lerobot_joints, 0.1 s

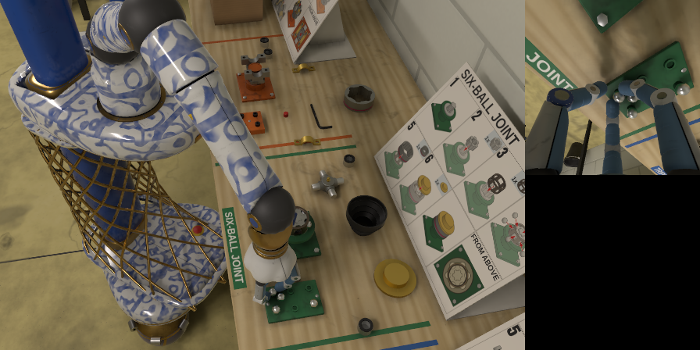R joints 30 51 10 84 -10 46 8, 554 -219 26, 1 0 -100, 90 -43 1, 18, tips 0 -16 147, 15 9 147, -15 9 147. Torso joints 589. Base. Camera 751 -594 867, -32 56 -77, 87 49 0
{"j1.pos": 30.2, "j2.pos": 50.6, "j3.pos": 9.6, "j4.pos": 84.1, "j5.pos": -10.3, "j6.pos": 45.8, "j7.pos": 8.4, "grip.pos": 13, "thumb_x.pos": 0.0, "thumb_y.pos": -16.2, "thumb_z.pos": 146.6, "index_x.pos": 15.2, "index_y.pos": 8.6, "index_z.pos": 146.9, "middle_x.pos": -15.2, "middle_y.pos": 9.0, "middle_z.pos": 147.3, "t1.pos": 589.2, "forward.pos": 0.0, "left.pos": 0.0, "turn_left.pos": 0.0}

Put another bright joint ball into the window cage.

{"j1.pos": 30.2, "j2.pos": 50.6, "j3.pos": 9.6, "j4.pos": 84.1, "j5.pos": -10.3, "j6.pos": 45.8, "j7.pos": 8.4, "grip.pos": 11, "thumb_x.pos": 0.0, "thumb_y.pos": -13.9, "thumb_z.pos": 146.6, "index_x.pos": 14.1, "index_y.pos": 8.1, "index_z.pos": 146.8, "middle_x.pos": -13.7, "middle_y.pos": 8.3, "middle_z.pos": 147.1, "t1.pos": 589.2, "forward.pos": 0.2, "left.pos": 0.0, "turn_left.pos": 0.0}
